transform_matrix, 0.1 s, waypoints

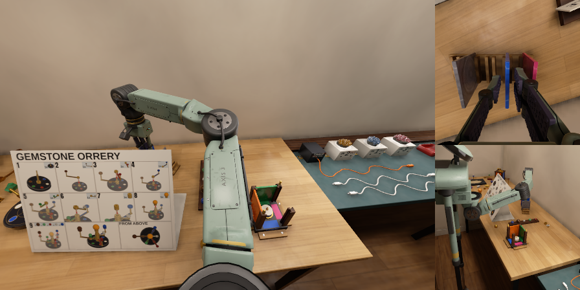R 702 369 90, 0 0 -100, 19 98 0, 22. Base. Camera 242 9 513, 78 8 -62, 10 -99 0
matrix: -0.982 0.186 -0.002 0.702 0.186 0.982 0.003 0.369 0.003 0.002 -1.000 0.090; gripper: 0.022
base: 0.000 0.000 0.000

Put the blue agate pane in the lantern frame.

matrix: -0.983 0.182 -0.002 0.702 0.182 0.983 0.000 0.369 0.002 -0.001 -1.000 0.090; gripper: 0.000
base: 0.001 0.000 0.000
